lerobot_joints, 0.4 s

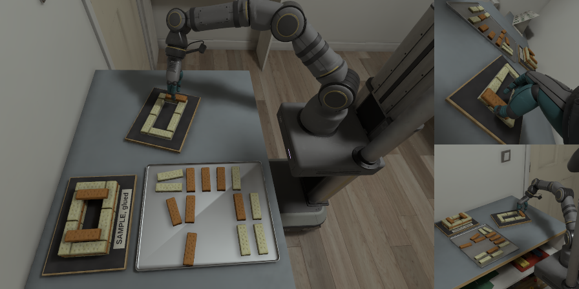R joints 31 48 21 61 25 75 -97, 569 -66 55, 1 3 -100, 30 95 3, 19, tips 13 18 105, 13 61 105, 5 37 60. Torso joints 470. Base. Camera 498 519 631, -8 -55 -83, -100 6 6
{"j1.pos": 31.4, "j2.pos": 47.8, "j3.pos": 20.9, "j4.pos": 60.6, "j5.pos": 24.5, "j6.pos": 74.8, "j7.pos": -96.5, "grip.pos": 23, "thumb_x.pos": 12.5, "thumb_y.pos": 17.7, "thumb_z.pos": 104.5, "index_x.pos": 12.8, "index_y.pos": 61.3, "index_z.pos": 105.5, "middle_x.pos": 5.3, "middle_y.pos": 36.9, "middle_z.pos": 60.0, "t1.pos": 469.5, "forward.pos": 0.0, "left.pos": 0.0, "turn_left.pos": 0.0}

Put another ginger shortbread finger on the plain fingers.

{"j1.pos": 27.0, "j2.pos": 32.3, "j3.pos": 22.8, "j4.pos": 79.0, "j5.pos": 28.7, "j6.pos": 61.2, "j7.pos": -84.5, "grip.pos": 24, "thumb_x.pos": 12.7, "thumb_y.pos": 18.0, "thumb_z.pos": 104.5, "index_x.pos": 12.8, "index_y.pos": 60.9, "index_z.pos": 105.4, "middle_x.pos": 5.3, "middle_y.pos": 36.9, "middle_z.pos": 62.0, "t1.pos": 469.5, "forward.pos": -0.1, "left.pos": 0.1, "turn_left.pos": 0.0}
